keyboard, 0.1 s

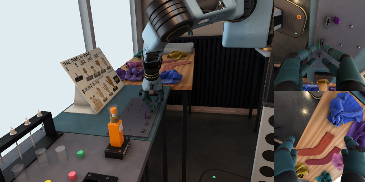R 296 157 1432, 0 100 0, -96 0 -28, 112, tips 19 -66 131, 19 66 131, -19 66 131, -19 -66 131. L 48 383 841, 3 97 26, -99 0 11, 12, tips 18 14 131, 19 -14 132, -19 -14 131, -19 14 131. Base. Camera 1275, -3 36 93, 100 7 0

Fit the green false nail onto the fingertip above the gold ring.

L> x11 thumb 0 -3 0 index 0 3 0 middle 0 3 0 ring 0 -3 0
